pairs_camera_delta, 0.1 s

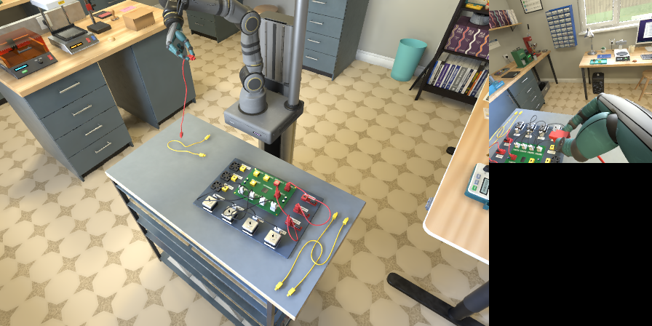R -182 -354 970, 70 70 15, -63 71 -32, 3, tips 14 29 104, 13 51 105, 5 38 53. Base. Camera 1758, -5 -68 -73

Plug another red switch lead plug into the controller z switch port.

position x=+46 y=+9 z=-1 rotation rx=+0.2 ry=-0.1 rz=-0.1 grip=-3 thumb thumb_x=+1 thumb_y=+16 thumb_z=-6 index index_x=+3 index_y=-17 index_z=-7 middle middle_x=+0 middle_y=+0 middle_z=+0 | base forward=+0 left=+0 turn_left=+0.0
